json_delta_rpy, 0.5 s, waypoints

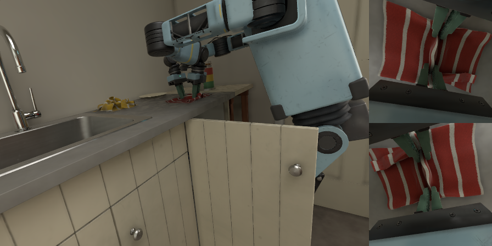R 518 -36 926, -23 2 -97, 6 100 0, 7. L 433 -30 926, 23 -1 -97, -6 -100 0, 11. Base. Camera -75 843 1064, 55 -80 -26, -84 -53 -12

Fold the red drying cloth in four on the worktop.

{"right": {"position": {"x": 1.2, "y": -1.0, "z": 4.1}, "rotation": {"roll": 0.0, "pitch": 0.0, "yaw": -0.3}, "grip": 0.07}, "left": {"position": {"x": -0.1, "y": 1.2, "z": 3.6}, "rotation": {"roll": 0.3, "pitch": 0.4, "yaw": -0.2}, "grip": 0.05}}
